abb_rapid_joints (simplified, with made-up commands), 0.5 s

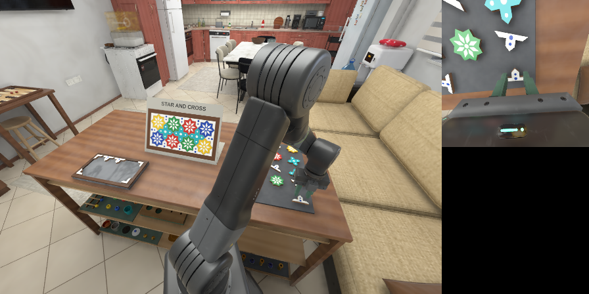R joints 60 36 93 0 50 -33, 237 -429 47, 1 0 -100, -45 -89 -1, 34. Torso joints 342. Base. Camera -87 -20 633, 75 -16 -64, -21 -98 0
MoveAbsJ [59.6,36.1,93.5,0.5,50.4,-32.9], v10, fine, tool0;
g_MoveTo 33.6;
Set_torso [342.0];
Set_base [0.0,0.0,0.0];

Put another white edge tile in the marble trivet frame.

MoveAbsJ [59.4,37.3,93.8,0.0,49.3,-32.0], v20, fine, tool0;
Set_base [0.0,-0.1,0.0];
